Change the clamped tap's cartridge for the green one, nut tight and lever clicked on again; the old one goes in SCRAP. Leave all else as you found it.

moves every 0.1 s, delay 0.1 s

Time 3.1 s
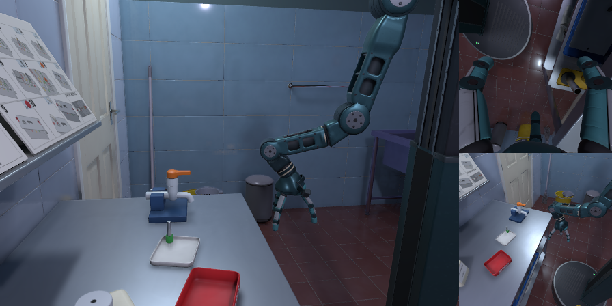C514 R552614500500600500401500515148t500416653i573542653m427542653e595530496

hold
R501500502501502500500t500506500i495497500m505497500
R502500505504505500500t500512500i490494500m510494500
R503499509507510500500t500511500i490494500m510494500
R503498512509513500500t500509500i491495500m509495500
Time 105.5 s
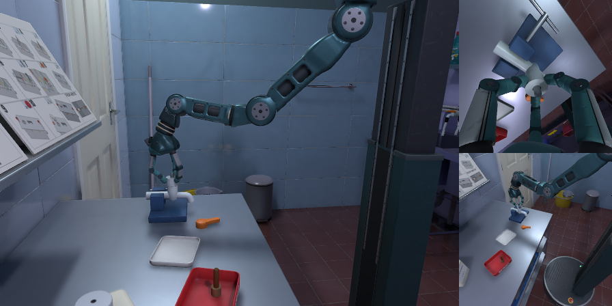C514 R454583508518598503597482518033t500477650i522513651m478513651e527525501

R500497501500514501500t500513494i480489490m520490490
R500496501500508501500t500501500i499500500m501500500
R500496501500501500500t500499500i501500500m499500500
R500497500501495500500t500499500i501501500m499500500
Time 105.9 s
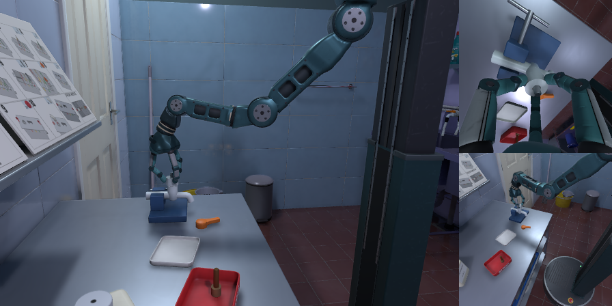C514 R454583508517599500598483505037t500475651i523514652m476514652e528526500

R500498500501486500500t500499499i501501499m499500499
R500499499500475500500t500498499i502501499m499501499
R501499499500462500500t500494501i505503500m495503500
R501500499500451500500t500493502m494503501
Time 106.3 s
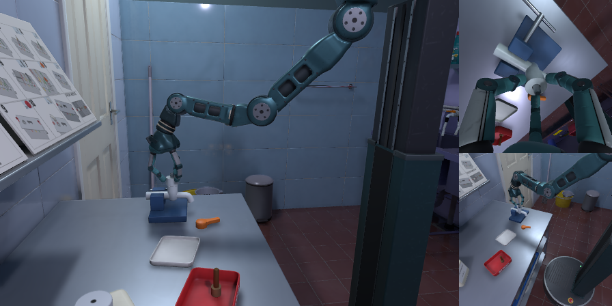C514 R454582508516599505594483530040t500473650i525514651m475515651e527525501

R501501499500445500500i504502501
R500500500500443500500m498501501
R501500500500443500500
R501500500500443500500t500499500
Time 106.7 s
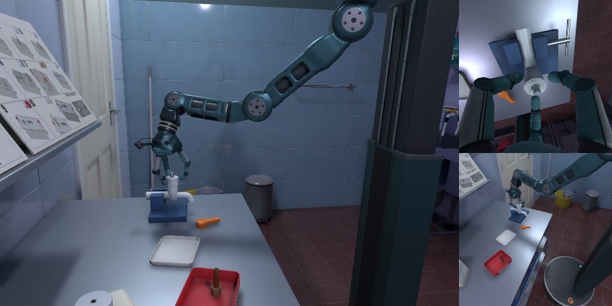C514 R455582508506598517536482592051t500467652i529517652m470517653e523521503

R501500500500443500500
R500499500500442500500
R501500500500442499500
R501500500500443499500
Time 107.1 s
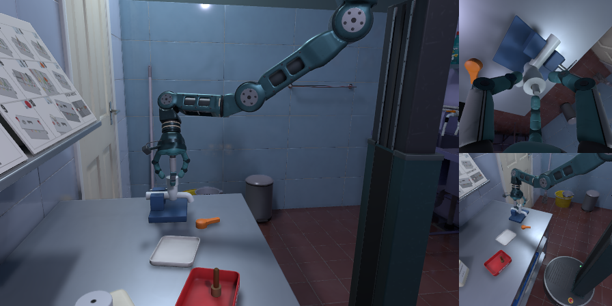C514 R455582508493598517466482592052t500466652i529517652m470517653e518515504

R501499500500447500500
R500499500500454500500
R500499500500464500500
R500499500500475500500
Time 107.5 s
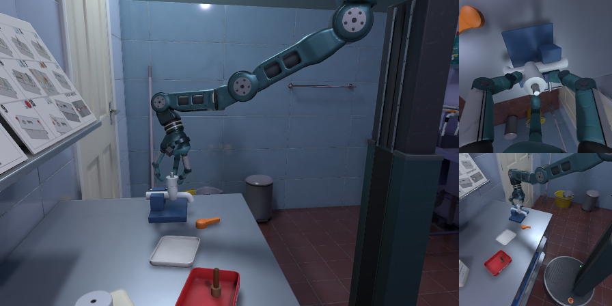C514 R455582508484598508411482543052t500466652i529517652m470517653e512506503

R501500500500486500500t500505500i496498500m506497499
R500500500500493500500t500511500i491495500m510494499
Rt500512500i490494500m510494500
Rt500503499i496497499m505497499
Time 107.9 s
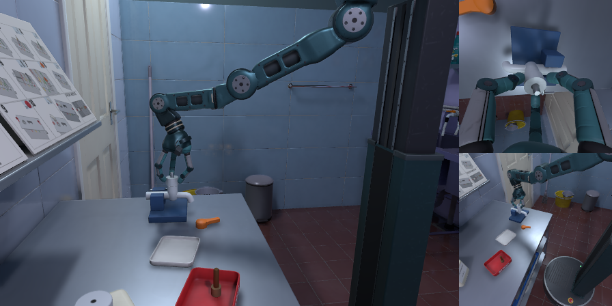C514 R455582508483598505406483530037t500473653i523513652m477513653e511505502

Rt500512494i486492493m516491492
Rt500524487i472484482m529483481
Rt500530483i466480475m535480474
Rt500529484i467481476
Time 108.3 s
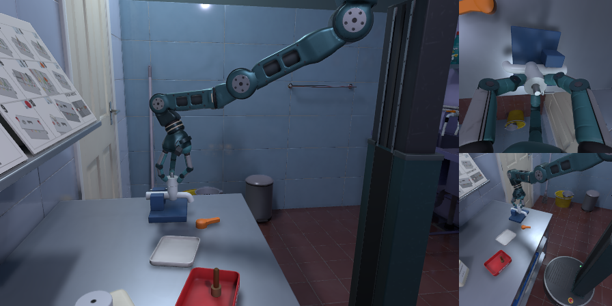C514 R455583508483598505406483530033t500474651i522513651m479512651e511505502

R499499500500501500500m533481476
R499499499500510500500
R499500499500522500500t500527485
R498500499500534500500
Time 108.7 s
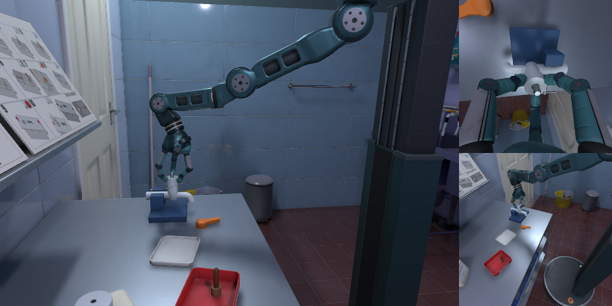C514 R455583508485599507412483544033t500475651i521512651m479512651e511505503

R498500499500543500500
R498500499500548501500
R498499499500547501500
R498499499500539500500
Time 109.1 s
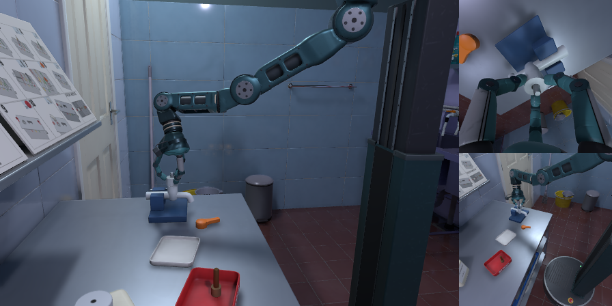C514 R455583508491598515448483584033t500475651i521512651m479512651e514510504

R498499500500532500500
R498499500500528501500
R498499500500526501500
R498499500500526501500
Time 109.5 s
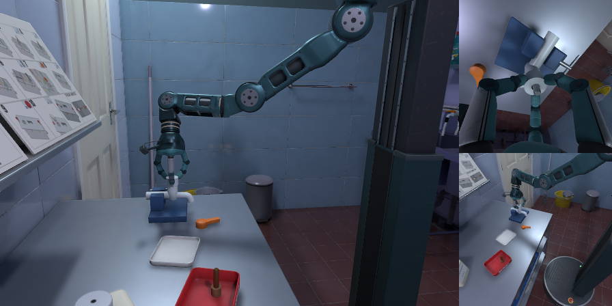C514 R455583508500599517496483598033t500475651i521512651m479512651e519516504

R498499500500526501500
R498499500500526500500
R498499500501526500500
R498499500501527500500
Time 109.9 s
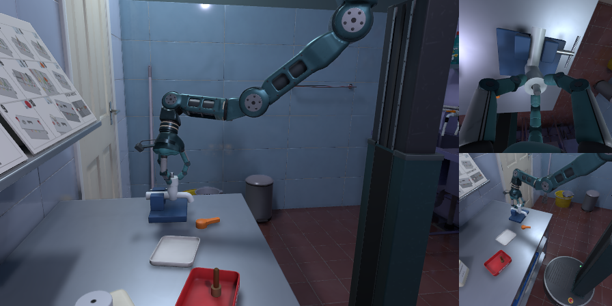C514 R455583508506599516532483593033t500475651i521512651m479512651e522520504

R498499500501527501500
R498499501500526501500
R498499501500525501500
R498499501500520500500
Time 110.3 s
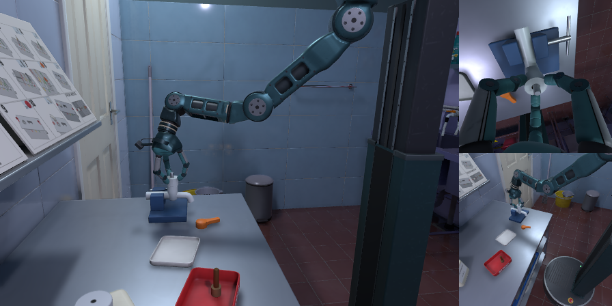C514 R455583508511599513560483578032t500475651i521512651m479512651e524522503

R498499501501514500500
R500500500500497500500
hold
hold
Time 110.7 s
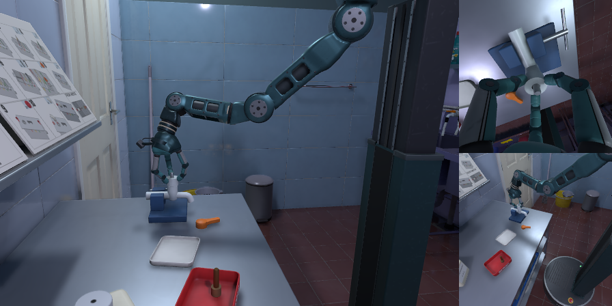C514 R455583507512599512566484573032t500475651i522512651m479512651e525523503

hold
hold
R499501500501499500500t500518492i477486487m523486486
R499501500501498500500t500504499i494496498m506496498
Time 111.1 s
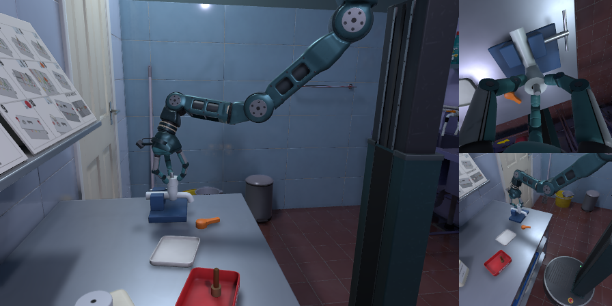C514 R455583508512599512566483574032t500475651i522512651m479512651e525523503

R499501500501498500500t500499500i501500500m499500500
R499500500500498500500t500499500
R499495500t500499500i501501500m499501500
R500489501t500498500i501501500m499501500
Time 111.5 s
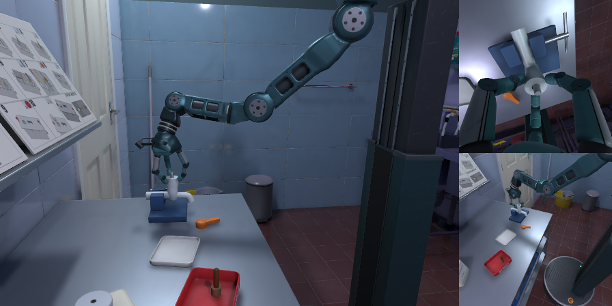C514 R455583507511598513563483576037t500473651i524514651m477513652e525523503

R500479500t500494500i505503500m495503500
R503474498t500494500m494504500
R513476487499504501500t500495501i505503501
R525485476498508503500t500497501m497502501
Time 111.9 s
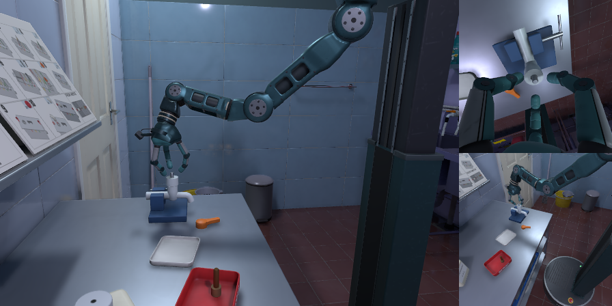C514 R456573506510599513565484574049t500467652i528516651m471517652e526524502

R533494468497512504500i502501501
R537501465496513504500
R537508465496514504500t500499500
R536515466496513504500
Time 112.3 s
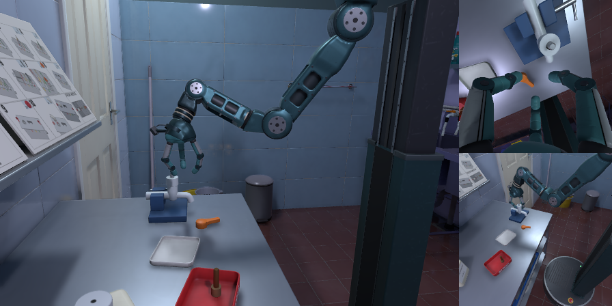C514 R471572492505600506578492562053t500465652i530517652m470517653e543537495

R530526471496512504500
R524537477497510503500
R515543485498506502500
R508545493499504501500
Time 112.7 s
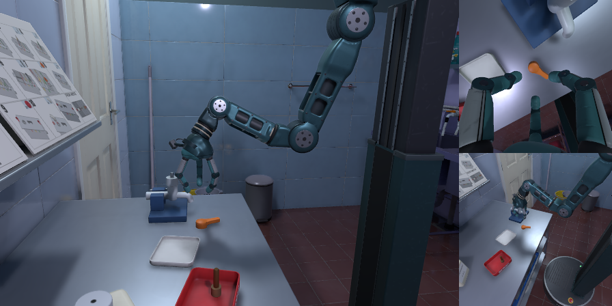C514 R480584482501600502586498551053t500465652i530517652m470517653e556544492

R502539498499503501500
R500532500
R500522500499501501500
R500514500
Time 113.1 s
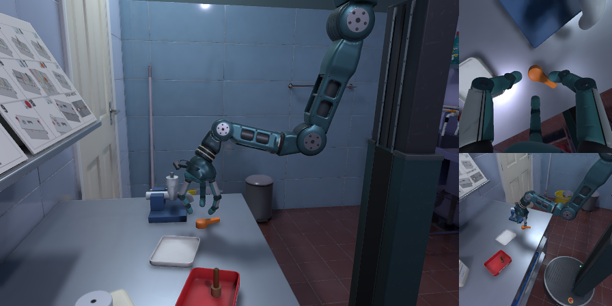C514 R481599481501600501588499548053t500465652i530517652m470517653e562545492

R500507500
hold
hold
hold
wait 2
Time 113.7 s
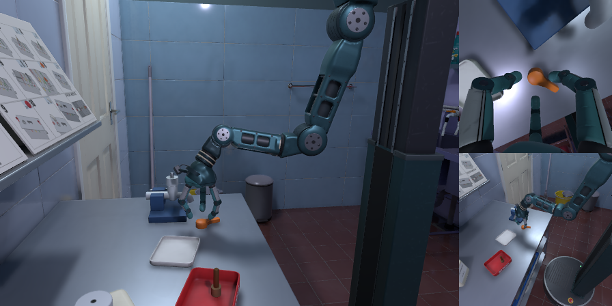C514 R481602481500600500588500548053t500465652i530517652m470517653e563546492

R500501500
hold
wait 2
R500504500500501500500t500505500i497498500m504498500
R500508500500502500500t500505499i494496498m507496498
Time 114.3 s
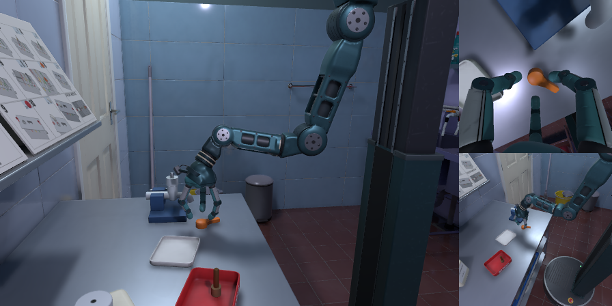C514 R481602481500600500588500548053t500465652i530517652m470517653e563546492

R501513500500503500500t500501500i499499500m502499500
R500515500500503500500t500503499i496498499m505497498
R500514500500502500500t500509497i489494496m511493496
R500509500500502500500t500501500i498499500m502499500
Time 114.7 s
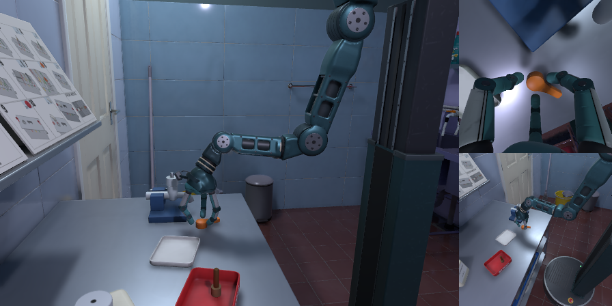C514 R481608481500600500590500544038t500471651i524514651m477513651e563546492

R500504500i503502502m496502502
Rt500495502i507504503m492504503
R500501500
Rt500501500i498499500m502499500
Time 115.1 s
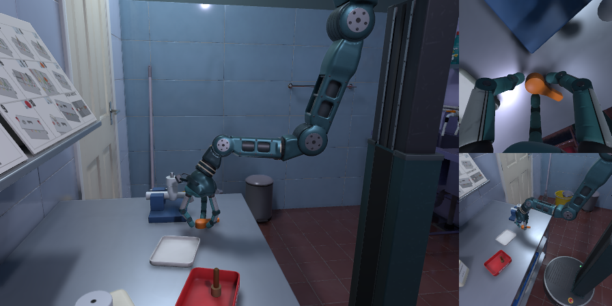C514 R481609481500600500590500543045t500469652i527516653m473515653e563546492

Rt500504501i495497500m505497500
hold
Rt500504500i495497500m505497500
Rt500506500i495497500m505497500
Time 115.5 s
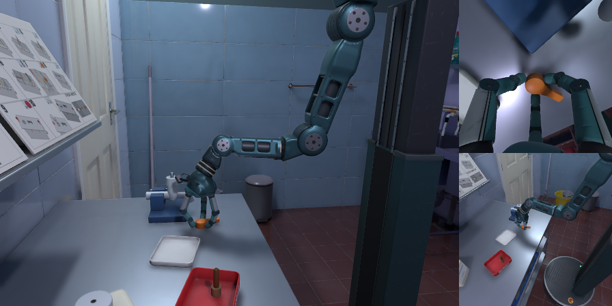C514 R481609481500600500590500543036t500473653i523513653m478513653e563546492

Rt500506500i495497500m505497500
Rt500504499i495497498m505497498
Rt500510495i486492493m514492493
Rt500518491i477487486m522487486
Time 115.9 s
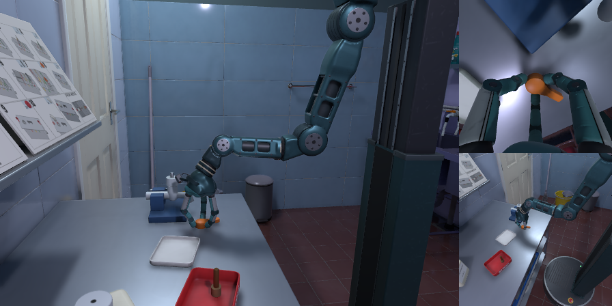C514 R481609481500600500590500543032t500475653i521512653m480512653e563546492

Rt500520490i475486485m524486485
R500499500m523487486
R500495500
R500489500
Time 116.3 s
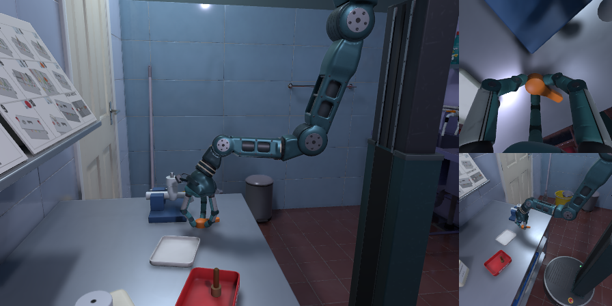C514 R481609481500600500590500543029t500476652i520512652m481511652e563546492

R500481500500501500500
R500473500
R500465500500502500500
R499458501
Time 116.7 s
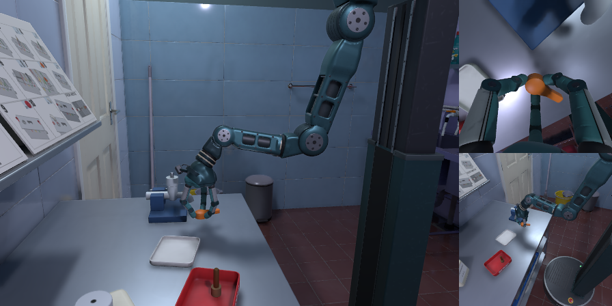C514 R481600481500600500591500542029t500476652i520512652m481511652e563546492

R495454504500503500500
R490453509500504499500
R483458516500505499500
R477465523500506499500
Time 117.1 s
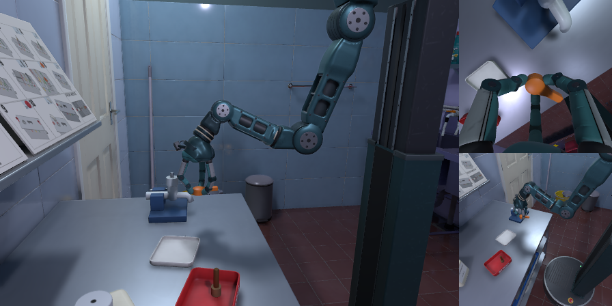C514 R479581484500600500593500538029t500476652i520512652m481511652e559545492

R471475529500508500500
R468484533501510500500
R468492533501510500500
R470497531500509500500
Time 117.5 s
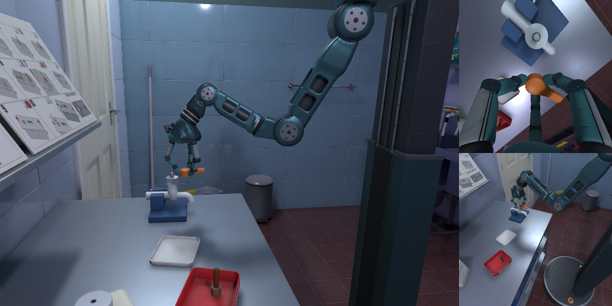C514 R465572497500600500597500524029t500476652i520512652m481511652e543538496

R474500526500508500500
R479501521500506501500
R486501515501504501500
R491500509501503501500
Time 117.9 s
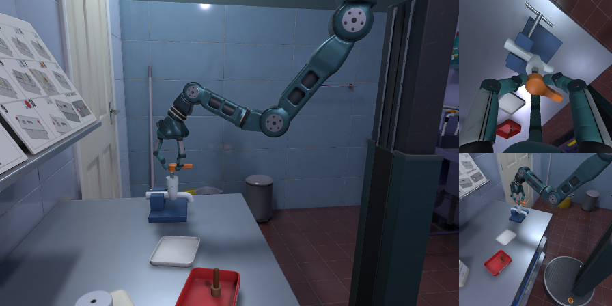C514 R456572506500600500599500516029t500476652i520512652m481511652e537533500

R495499504
R499500501500500500500
hold
hold
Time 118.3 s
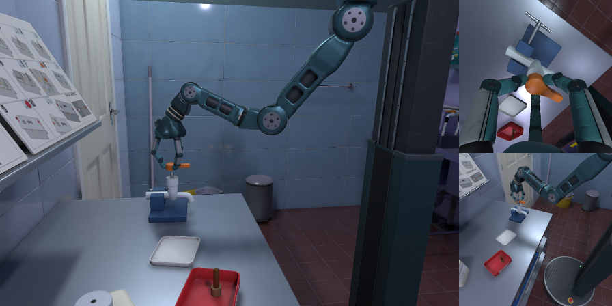C514 R455572508500600500599500514029t500476652i520512652m481511652e535532501

R501503500t500522489i472483482m526485484
R501506500t500529483i465479473m534481475
R501509499t500530483i464478472m535481474
R501509499
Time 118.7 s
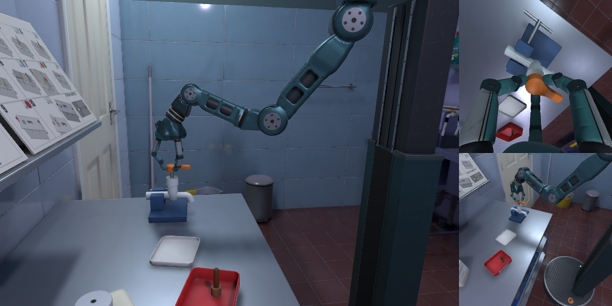C514 R455573508500600500599500514029t500476652i520511652m481511652e535532501

R500510500i464478472
R500510500m535480474
R500510500
R501509500
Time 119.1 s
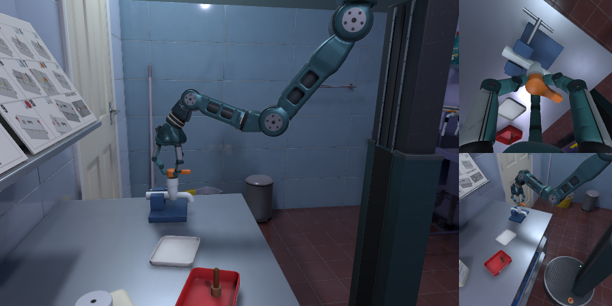C514 R455578508500600500599500514028t500477652i520511652m481511652e536533500

R501509500
R502512500
R502515500
R502518500
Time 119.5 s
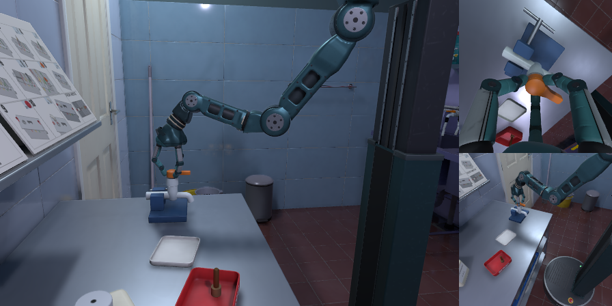C514 R455578508499600501599501514028t500477652i520511651m481511651e537533500

hold
hold
hold
R502512500
R501508500
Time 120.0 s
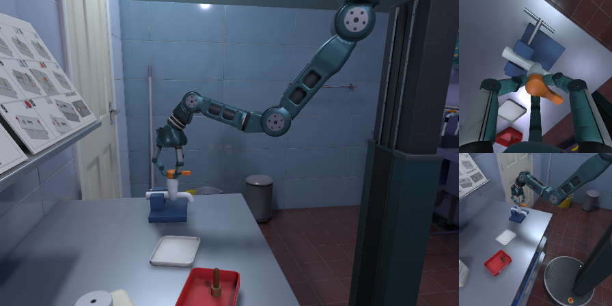C514 R455579508498600501599502514028t500477651i520511651m481511651e537533500

R501504500
R500501500t500522489i471484482m528484482
R500501500t500508497i489494496m511494496
Rt500499500i500500501m501500500
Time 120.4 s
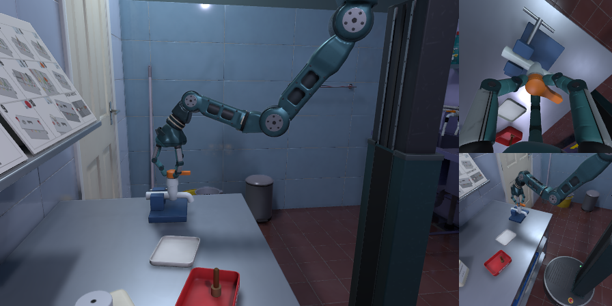C514 R455578508500600500599500514028t500477651i520511652m481511651e537533500

Rt500499500i501500500m499500500
Rt500499499i501500499m499501499
Rt500499499i501501499m499501499
Rt500495500i505503500m495503500
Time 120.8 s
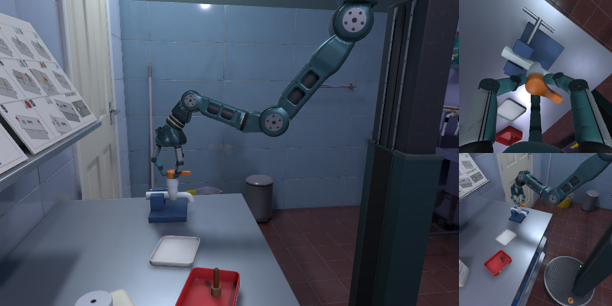C514 R455578508500600501599500514033t500474652i522513652m479512652e536533500

Rt500493501i506503500m493504501
Rt500495501
Rt500498501
R500499500t500497500i503502500m497502500
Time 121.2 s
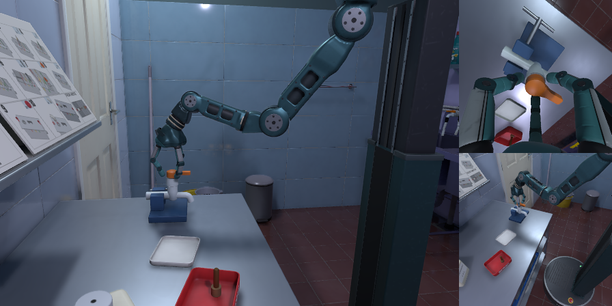C514 R455579508500600500599500514046t500468652i527515652m473515652e537533500

R500494500t500492500i507504500m493504500
R500487500t500487500i512507501m488507500
R500477500t500484500i514508500m486508500
R500469500i511506500m489506500
